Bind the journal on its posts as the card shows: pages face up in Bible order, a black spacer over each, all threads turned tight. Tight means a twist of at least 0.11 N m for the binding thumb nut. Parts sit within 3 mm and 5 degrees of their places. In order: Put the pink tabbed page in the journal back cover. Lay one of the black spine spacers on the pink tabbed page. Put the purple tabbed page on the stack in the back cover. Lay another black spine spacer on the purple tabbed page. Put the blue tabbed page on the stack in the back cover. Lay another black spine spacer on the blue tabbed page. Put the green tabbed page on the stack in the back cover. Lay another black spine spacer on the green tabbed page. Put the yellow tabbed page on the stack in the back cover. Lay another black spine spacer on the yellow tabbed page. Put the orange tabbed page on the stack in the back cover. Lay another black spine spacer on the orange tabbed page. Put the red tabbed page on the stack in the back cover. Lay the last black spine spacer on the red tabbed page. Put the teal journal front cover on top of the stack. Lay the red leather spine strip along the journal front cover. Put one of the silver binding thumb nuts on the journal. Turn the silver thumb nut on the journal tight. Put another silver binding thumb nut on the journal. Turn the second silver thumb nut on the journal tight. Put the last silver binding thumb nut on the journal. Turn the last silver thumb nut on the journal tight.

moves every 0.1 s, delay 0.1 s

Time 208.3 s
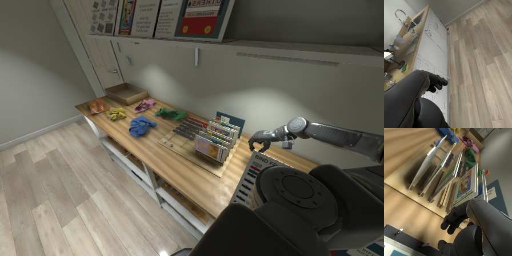C538 R582624363501600504425498566014t515533624i524562625m506562625r490540566l479539559e618549278 L381569217500600500596500471096t515512623i521394624m504394625r487393622l472396602e396554138 E457539

R485471517505519499500t500498500i500499500m500500501r500500501l500500501
R483474513505518499500t500503499i500498499m500498499r500500499l500500499
R483479509505515499500t500497501i501501501m500501501r500500501l500500501e485456511
R484483507504512499500t500498501m500501500e484462511
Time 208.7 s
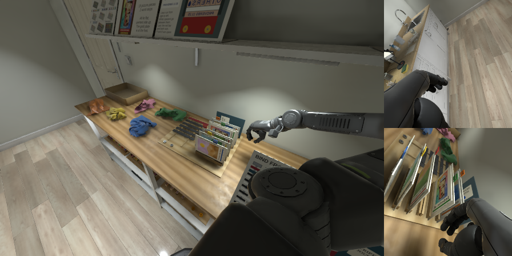C538 R577613369505599509444495583011t515535623i523560625m506560625r490540566l479539559e614532281 L381569217500600500596500471096t515512623i521394624m504394625r487393622l472396602e396554138 E457539

R485484506503511500500i500501501e484469510
R483485505503511500500e492485504
R482484505504512499500e505508496
R483483507505513499500
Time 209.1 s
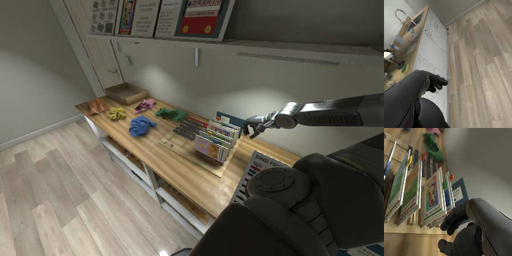C538 R571607371507599513457491590014t515533624i524562626m506562625r490540566l478539560e609520285 L381569217500600500596500471096t515512623i521394624m504394625r487393622l472396602e396554138 E457539

R483482507505515498500
R481482507505517498500
R481481508504516498500
R482482507504512499500
